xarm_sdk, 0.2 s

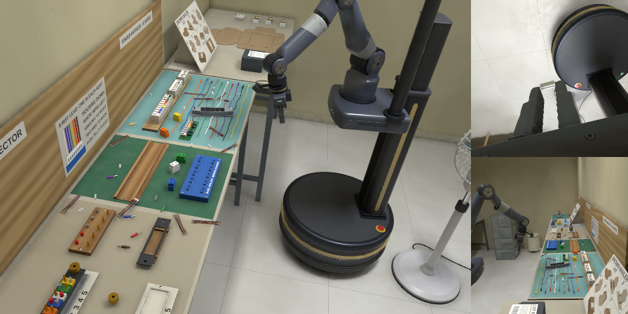R 411 259 103, -25 0 -97, -1 -100 0, 17. Base. Camera 616 1664 922, -2 -81 -59, -100 -3 8
arm.set_servo_cartesian([410.7, 259.3, 103.4, -179.9, 14.6, -0.3])
arm.set_gripper_position(133)
base.move(0.0, 0.0, 0.0)

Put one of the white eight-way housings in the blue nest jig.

arm.set_servo_cartesian([411.0, 259.7, 103.2, -179.9, 14.6, -0.3])
arm.set_gripper_position(0)
base.move(34.6, 49.4, -1.2)
